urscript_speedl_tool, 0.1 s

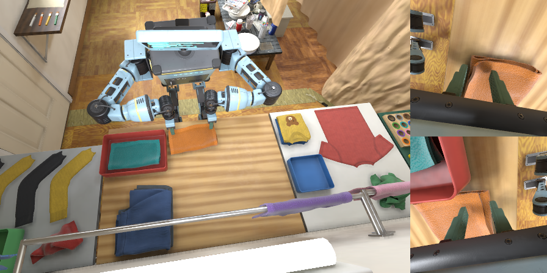R -171 1019 535, 3 99 -17, -17 17 97, 41. L 52 1021 576, 3 99 -16, 18 -16 -97, 41. Base. Camera 1835, 2 90 43, 100 -2 0

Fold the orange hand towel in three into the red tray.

speedl(in_tool([0.002, 0.031, 0.005, -0.20, 0.03, 0.00]), a=5) # right
rq_move(138) # right
speedl(in_tool([0.001, -0.031, -0.002, 0.20, 0.01, -0.01]), a=5) # left
rq_move(137) # left
set_base([0.000, 0.000, 0.00])
